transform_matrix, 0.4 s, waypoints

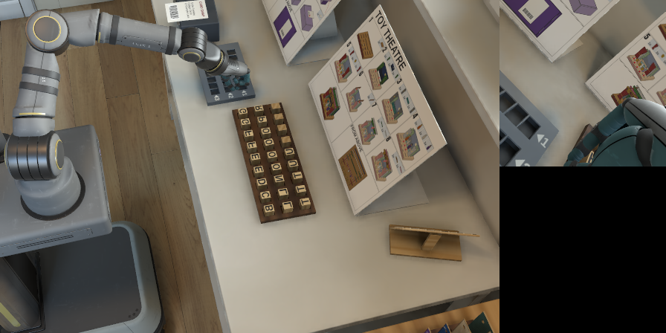R 548 178 73, 0 0 -100, 100 -3 0, 0, tips 13 32 103, 14 44 104, 5 37 61. Base. Camera 290 -796 1255, 16 52 -84, 97 -26 3
matrix: 0.026 1.000 0.000 0.548 1.000 -0.026 -0.001 0.178 -0.001 0.000 -1.000 0.073; gripper: 0.000; thumb: 0.013 0.032 0.103; index: 0.014 0.044 0.104; middle: 0.005 0.037 0.061
base: 0.000 0.000 0.000

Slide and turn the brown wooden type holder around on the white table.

matrix: 0.035 0.999 0.000 0.550 0.999 -0.035 -0.002 0.173 -0.002 0.000 -1.000 0.054; thumb: 0.013 0.032 0.105; index: 0.014 0.047 0.106; middle: 0.005 0.037 0.062
base: 0.000 0.000 0.001
